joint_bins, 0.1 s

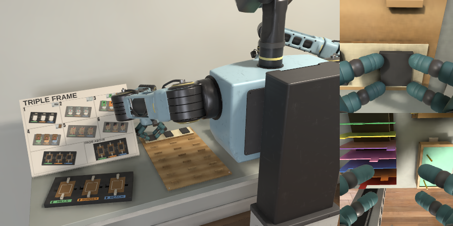R joints 81 59 -64 121 -85 107 -28, 399 -214 240, 0 1 -100, 0 -100 -1, 45, tips 19 -30 115, 19 30 115, -19 30 115, -19 -30 115. L joints 71 31 -85 62 78 -77 -57, 575 217 6, 0 0 -100, -1 100 0, 24, tips 19 20 110, 19 -20 109, -19 -20 110, -19 20 109. Torso joints 698. Base. Camera -674 511 726, 87 -27 -42, -32 -95 -5

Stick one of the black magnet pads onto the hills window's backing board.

128 128 128 128 128 128 128 102 128 128 128 128 128 128 128 128 128 128 128 128 130 130 129 132 128 125 130 20 128 128 128 128 128 128 128 128 128 128 128 128 128 128 128 128
